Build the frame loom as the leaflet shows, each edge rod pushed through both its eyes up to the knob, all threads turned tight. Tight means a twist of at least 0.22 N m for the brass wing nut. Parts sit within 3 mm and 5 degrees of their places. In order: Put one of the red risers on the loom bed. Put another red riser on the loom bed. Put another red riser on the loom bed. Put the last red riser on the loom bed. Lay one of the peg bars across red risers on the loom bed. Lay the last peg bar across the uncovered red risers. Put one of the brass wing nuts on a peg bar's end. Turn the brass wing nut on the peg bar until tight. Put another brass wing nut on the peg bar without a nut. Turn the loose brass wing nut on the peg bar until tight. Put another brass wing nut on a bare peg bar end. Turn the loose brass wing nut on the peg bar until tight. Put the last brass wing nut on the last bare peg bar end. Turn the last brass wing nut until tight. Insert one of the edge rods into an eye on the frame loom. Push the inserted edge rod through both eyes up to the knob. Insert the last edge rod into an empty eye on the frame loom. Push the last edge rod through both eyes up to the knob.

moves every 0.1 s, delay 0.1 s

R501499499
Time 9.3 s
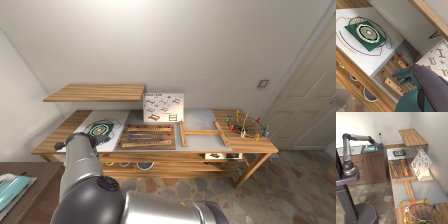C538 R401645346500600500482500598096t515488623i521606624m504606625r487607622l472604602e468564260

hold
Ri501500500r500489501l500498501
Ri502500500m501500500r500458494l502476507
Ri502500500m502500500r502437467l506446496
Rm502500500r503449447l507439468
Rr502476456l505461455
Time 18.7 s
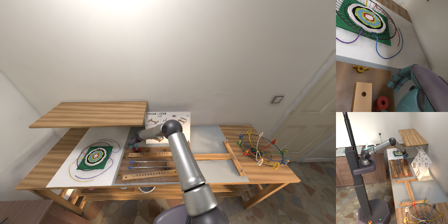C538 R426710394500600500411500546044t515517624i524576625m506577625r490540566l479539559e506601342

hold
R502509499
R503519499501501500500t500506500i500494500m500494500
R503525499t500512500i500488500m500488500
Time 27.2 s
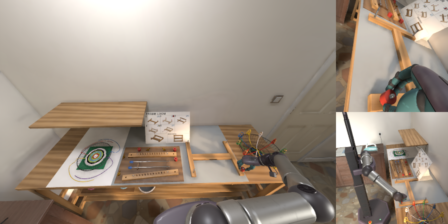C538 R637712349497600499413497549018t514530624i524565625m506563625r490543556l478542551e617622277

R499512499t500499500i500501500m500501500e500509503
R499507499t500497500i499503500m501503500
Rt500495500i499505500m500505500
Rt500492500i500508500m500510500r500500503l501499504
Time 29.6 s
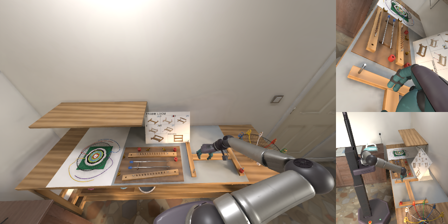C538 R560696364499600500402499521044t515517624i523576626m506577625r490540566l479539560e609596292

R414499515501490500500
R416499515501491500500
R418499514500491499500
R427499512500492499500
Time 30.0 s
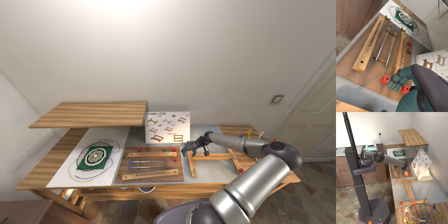C538 R532696370500600500401500511044t515517624i523576625m506577625r490540566l479539560e599595309

R441499509501493500500
R460499506501496500500
R479499503
hold
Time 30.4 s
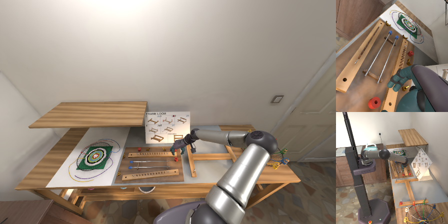C538 R517696372500600500400500504044t515517624i523576625m506577625r490540566l479539560e591594319

hold
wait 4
R501499498
hold
hold
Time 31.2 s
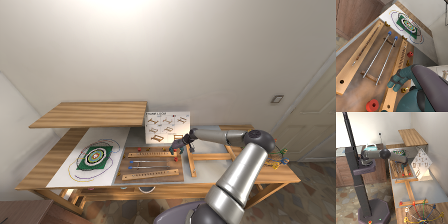C538 R516696372500600500400500505044t515517624i523576625m506577625r490540566l479539560e591595319

hold
hold
R498516500
R497531502500499500500
R497541501
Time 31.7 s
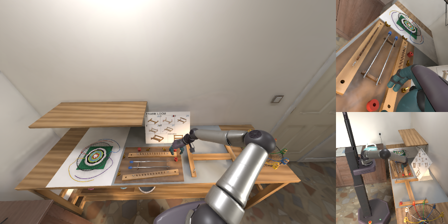C538 R516698373500600500400500505044t515517624i523576625m506577625r490540566l479539560e591597321

R499538501
R500525499
hold
hold
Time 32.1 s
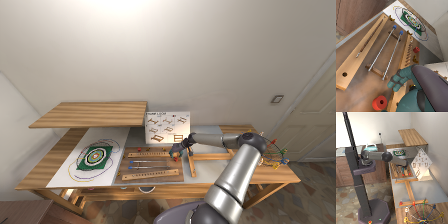C538 R516709373500600500400500504044t515517624i523576625m506577625r490540566l479539560e590604323

R499500499
hold
hold
hold
R500509500
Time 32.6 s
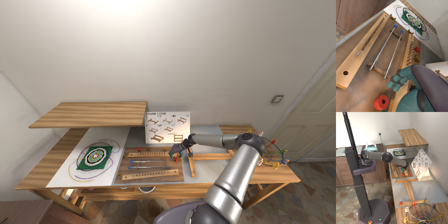C538 R516710373500600500400500504044t515517624i523576626m506577625r490540566l479539560e590604324

R500519500500501501500t500506501i500494500m500494500
R500525500t500512501i500488500m500488500
R500523499t500512500i500488500m500488500
R500514499t500512500i500489500m500488500
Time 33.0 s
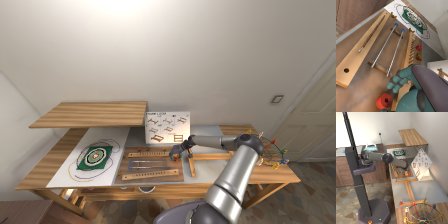C538 R516716373499600500400499504029t515525625i523568626m506568625r490540566l479539560e590610325

Rt500505498i500497499m500498499
Rt501512497i499494498m500497498r500500497l500500498
Rt503520493i498491496m499494496
Rt503520493i498490496r500500497l501500497
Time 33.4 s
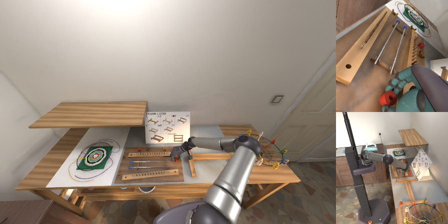C538 R516718373499600500400499504020t514529624i524565625m506564625r490540565l479539559e590611325

Rt503521493i498488496m499491497r500500497
R500491499t503519494i499487496r500500497l501501498
R500475499r500500497l500500498
R502454500r500500497l500500498
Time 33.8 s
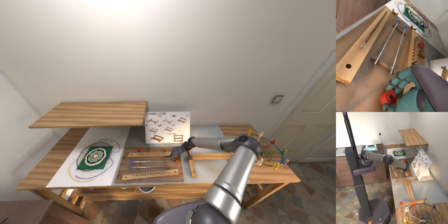C538 R516717373499600500400499504018t515531624i524565625m505562624r490540561l479540556e590609325

R504437501
R518438505500505500500m500493497r500501497l500501498e510460475
R540454512500515500500e517470469
R560474519499524500500e523484466
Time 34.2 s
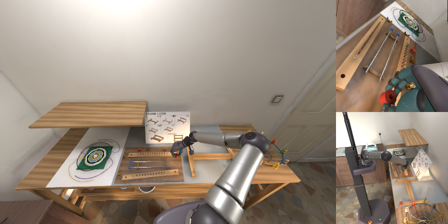C538 R519699374499600500400499507018t515531624i525565625m505562624r490540558l478540553e593596318

R573489523499529500500r500501499l500501498e523491467
R577496525500530500500
R578499525500530500500
R579499526500530500500i497487496r499501499
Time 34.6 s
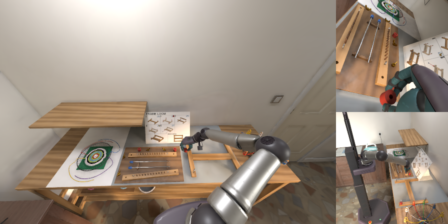C538 R541695382499600500407499537018t515530624i525565625m505562624r490541557l478541551e600595307

R578499526500530500500
R578499526500530499500
R578499525500530499500
R577499525500530499500
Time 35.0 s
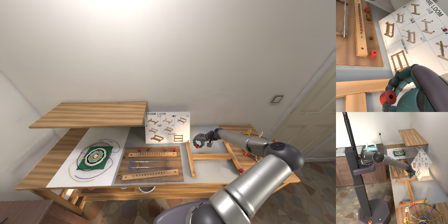C538 R567695391499600500425500566018t515530624i524565625m505562624r490542556l478541551e603595302

R578499525500530499500
R578499525500530499500
R578498525501530499500
R577498525501530499500
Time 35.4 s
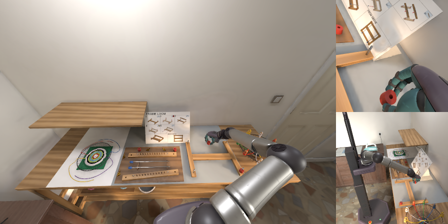C538 R593695399499600499451500587018t515530624i524565625m505562624r490542556l478541551e603597303

R577498525501530499500
R575498525500529500500
R573499524500528500500
R564498521500525499500
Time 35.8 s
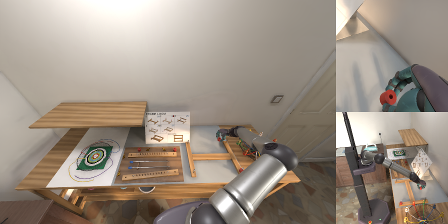C538 R618695408499600500483500599018t515530624i524565625m505562624r490542556l478541551e602602309

R551499517500520499500
R534498511501514499500
Rt501519494i498486496m501494498r500501500
R507498501
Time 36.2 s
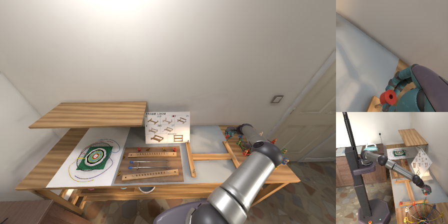C538 R634695413499600500505500600018t515530624i524565625m505562624r490542556l478541551e599607314

hold
hold
hold
hold
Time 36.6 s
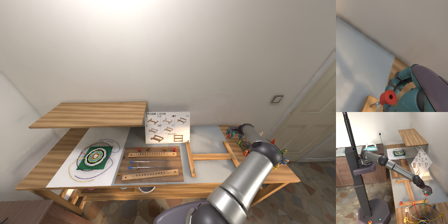C538 R635695413499600500506500600018t514530624i524564625m507562625r490543556l478541551e599607314

hold
R498499499
Rt503520494
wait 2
R500509497
R501518496500500499500
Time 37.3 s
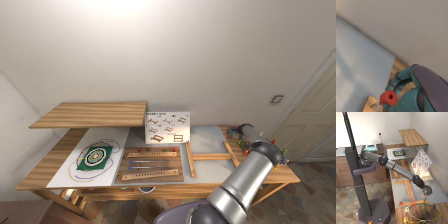C538 R635695414499600500506500600018t514530624i524564625m507562625r490543556l478541551e599608314

R501524496
R500522497
R500517498
R499515499501500500500
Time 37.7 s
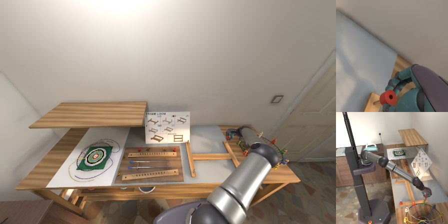C538 R636702413500600500506500600018t514530624i524564625m507562625r490543556l478541551e600612314

R500512498
R500508499t504520493
R499504498
R497502499
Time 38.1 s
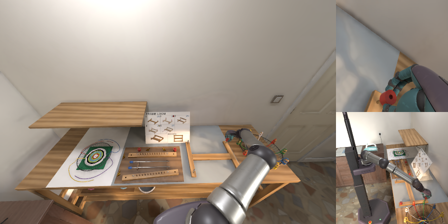C538 R636706413500600501506499600018t515530624i524564625m507562625r490543556l478541551e600615315

R497501499
R498502500
R499502499
R499503497
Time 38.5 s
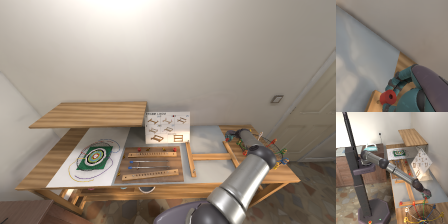C538 R636706413500600501506499600018t515530624i524564625m507562625r490543556l478541551e600616315

R499506497
R499510498
R499517499
R499520499t503515496i498489497m500495498
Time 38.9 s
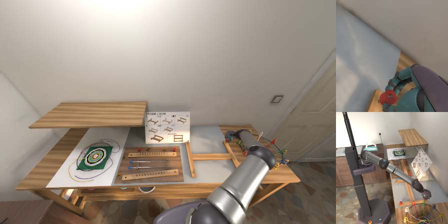C538 R636709413500600501506499600018t515530624i524565626m507562625r490543556l478541551e600618315

R499517499t501505499i499496499m500498499
R499512499t500499500i500501500m500501500
R499506499t500497500i500503500m500503500
Rt500496500i500505500m500505500
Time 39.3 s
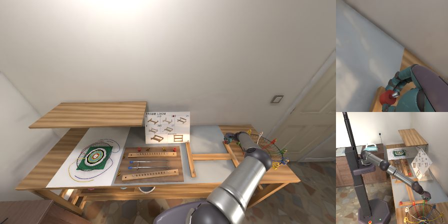C538 R636715413500600501506499600021t515529624i524566626m507564625r490543556l478541551e600622316

Rt500492500i500508500m500510500r500499502l500499504
Ri500506500m500508501r500498506l500499503
Rt500496500i500503500r500499504l501498506
Rm500501500l501500503
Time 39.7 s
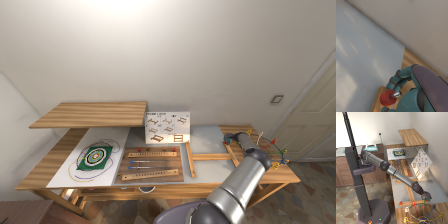C538 R636715413500600501506499600037t515521624i524573626m507573625r490541560l478540554e600622316

R500489499r500500502l500500503
R500473499l500500502
R493455498500498500500r500500502e504465491
R480444496500495500500r500500502
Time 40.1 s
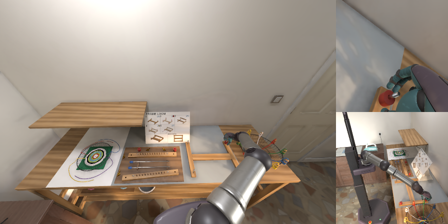C538 R636711413500600501506499600037t515521624i524573626m507573625r490541563l478540558e600617315

R460450494500489500500t500496500i500503500m500503500r500500502l501500501
R440467491500484500500r500500502
R425486489499480500500t500497500
R418496487499478500500r500499501
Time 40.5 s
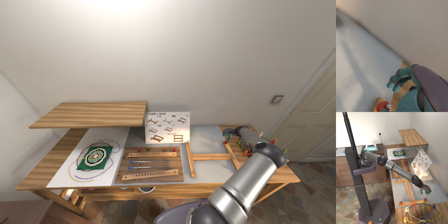C538 R623697411500600501494499600043t515518624i524576626m507576625r490541565l479540559e601602310

R416499487500477500500r500499501l500499501
R416499487500476500500
R415499487500476501500
R415499487499477500500
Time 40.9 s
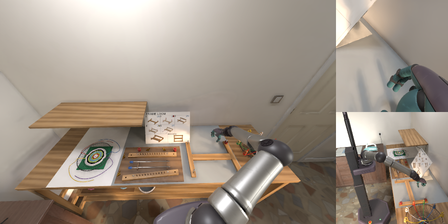C538 R596697407501600501469500595044t515517624i524576626m507576625r490540566l479539560e599596309

R415499487499477500500
R415499487500477500500
R415499487500477501500
R416499487500477501500
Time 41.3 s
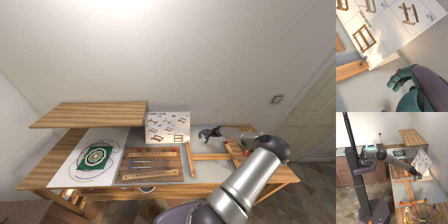C538 R569697404501600500445500584044t515517624i524576626m507576625r490540566l478539560e596593312

R415499487499477501500
R415499487499477500500
R417500487500477500500
R419500487500478500500
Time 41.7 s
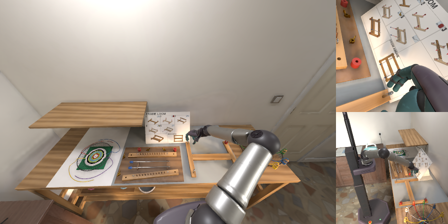C538 R541697400500600499425501567044t515517624i524576626m507576625r490540566l478539560e589592320

R428499488500480500500
R442499490500484500500
R461499493500489500500
R479499496
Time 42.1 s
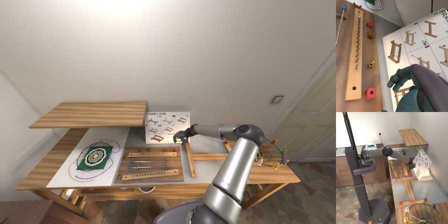C538 R519697397501600500413501549044t515517624i524576626m507576625r490540566l478539560e582592326

hold
hold
hold
hold
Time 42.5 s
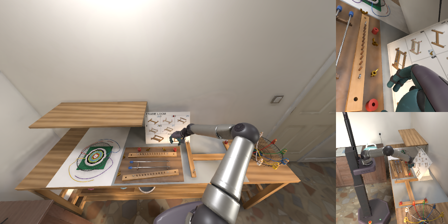C538 R515697396501600500411501546044t515517624i524576626m507576625r490540566l478539560e581593327

hold
hold
R501500499
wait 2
R500515499500492501500
R499530499500485501500e510542508
R499539499500485501500
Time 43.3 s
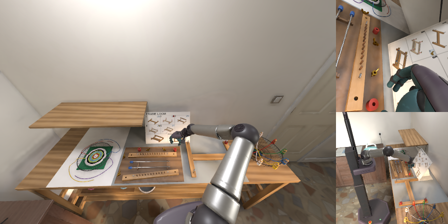C538 R515700396500600500408500540044t515517624i524576626m507576625r490540566l478539560e582598329

R500537500
R500524499
hold
hold
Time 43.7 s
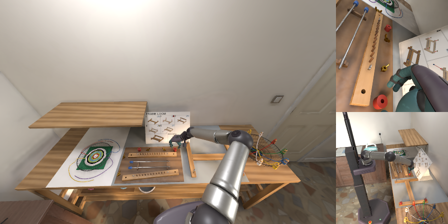C538 R515710396500600499406500533044t515517624i524576626m507576625r490540566l478539560e583608330

hold
hold
R499509499
R499519499t500506500i500493500m500494500
R499524499t500512500i500487500m500488500
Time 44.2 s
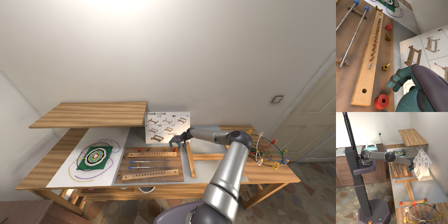C538 R515712396500600499406500533042t515518624i524575626m507575625r490540566l478539560e583609331

R499522499501500500500t500512500i500486500m500488500
R499514499t500511500i499493500m500489500
Rt500501500i499494499m500495500
Rt501506498m499497498r500500499l500501499
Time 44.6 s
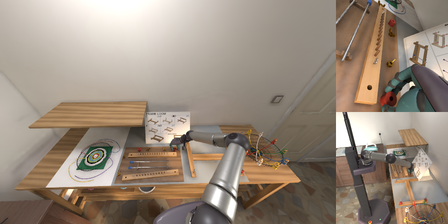C538 R515718396500600500406500533021t515527625i524563626m507564626r490540566l478539560e583614332

Rt501515495i499493497m499494496r500500497l501500497
Rt502523492i499491496m499492495
Rt502521493i499491497m500491496r500500497l501501497
R500491499i498490497m500489496r500500497l501501497
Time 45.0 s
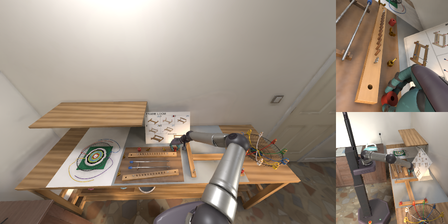C538 R515719396500600500406500533018t515530624i524561625m506564625r490540563l479539557e583614332

R500477498
R505461492500501500500t501520494r500500497l500500498
R512450481500502500500
R521448466500504500500r500501497l500500498
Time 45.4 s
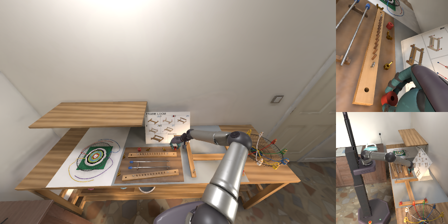C538 R516709394500600500406500534018t515529624i523561625m506564625r490540560l479540554e584606329

R529454454500505500500
R535466444500506500500
R538478439499506500500r500501498l500501499
R540487436499506500500
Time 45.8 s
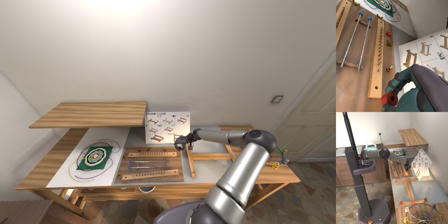C538 R527696379500600501408500540018t515529624i523561625m506564625r490541557l479540552e594590314

R540493435499505500500
R540496436499505500500r499501499l500501499
R538498439500505500500
R533499446500505500500
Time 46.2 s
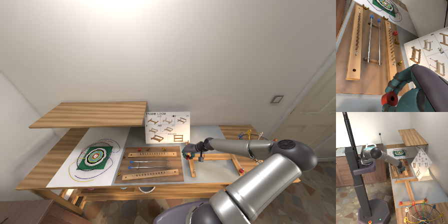C538 R540694358500600500411500545018t515529624i523561625m506564625r490542556l478541551e603584294

R526499457
R517499471499502500500
R509499484
hold
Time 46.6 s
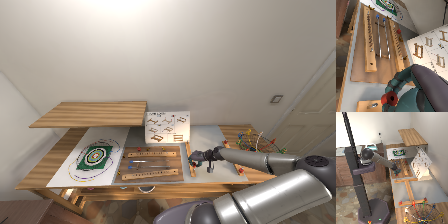C538 R547694347499600500412499548018t515529624i523561625m506564625r489542556l478542551e606583281

hold
hold
R500511498
R500521497
R499526497
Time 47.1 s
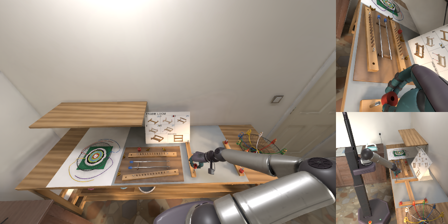C538 R547696346500600500412500548018t515529624i523561625m506564625r489542556l478542551e607585282

R499523498
R499519499
R499516499
R501512499
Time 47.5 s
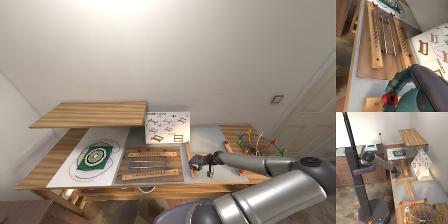C538 R547703346499600500412500548018t515529624i523561625m506564625r489542556l478542551e608590285

R501508499
R500505499
R498503499
R499502500
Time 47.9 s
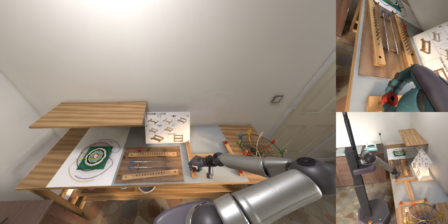C538 R547706346499600500412500548018t515529624i523561625m506564625r489542556l478542551e609591286

Rt501520493i499491498r500501500
R500502499
R500504498
R500508498
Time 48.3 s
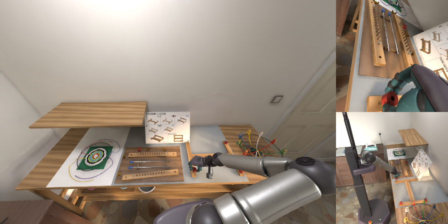C538 R547706346500600500412500548018t515529624i524561626m506564625r490543556l478542551e609591286

R500514499
R500521500500500499500
R500523501t500515496i499495498m499491497
R500519501t499504499i500499500m500497499
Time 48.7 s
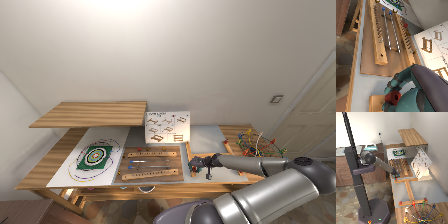C538 R547711346500600500412500548007t516537622i523557625m506560624r490543556l478542551e610595289

R499513499t499490503i501506502m500506502
Rt499486503i501508502m501509502
Rt500488501i500508500m500509501
R499500499t500490500i500513499m500508500r500498503l501498502
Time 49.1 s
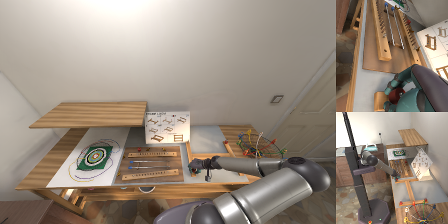C538 R547715346500600500412500548019t515530624i524562626m507566625r490543556l478542551e610598290

Ri500510500r500498506l501497503
Rt500496501r500499504l500499504
Rr500500503l500499503
Rr500500502
